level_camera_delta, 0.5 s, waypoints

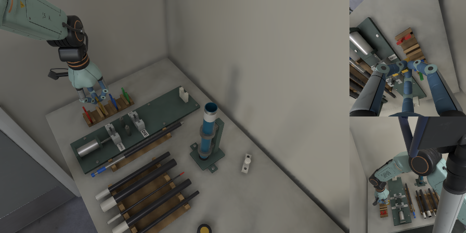R -277 604 511, 2 100 -2, 43 1 90, 1, tips 0 -9 146, 6 3 145, -8 6 146. Camera 694, -2 81 58, 100 3 0

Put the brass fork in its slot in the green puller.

R544498428493500495499t500512494i488493492m514488489
